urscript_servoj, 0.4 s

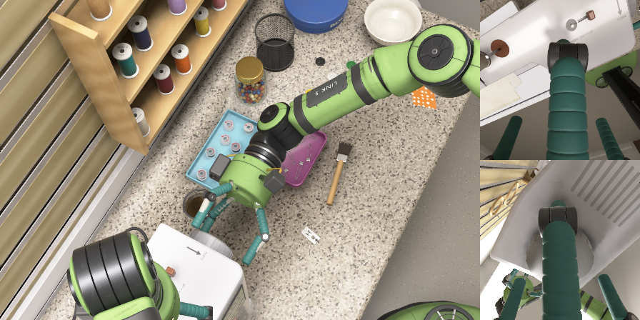R joints 73 15 -115 54 29 57 163, 545 94 242, 0 100 0, -40 0 -92, 102. L joints 116 44 -102 85 -72 98 -140, 511 247 410, 0 0 -100, 0 -100 0, 102. Torso joints 775. Camera 303 310 1218, 26 -34 -91, -87 -49 -6
servoj([1.2742, 0.2634, -2.0061, 0.9354, 0.5030, 0.9901, 2.8424]) # right
rq_move(0) # right
servoj([2.0297, 0.7710, -1.7843, 1.4855, -1.2550, 1.7101, -2.4393]) # left
rq_move(0) # left
set_torso([0.775])

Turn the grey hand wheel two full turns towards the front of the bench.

servoj([1.2741, 0.2614, -2.0052, 0.9350, 0.5036, 0.9870, 2.8423]) # right
rq_move(100) # right
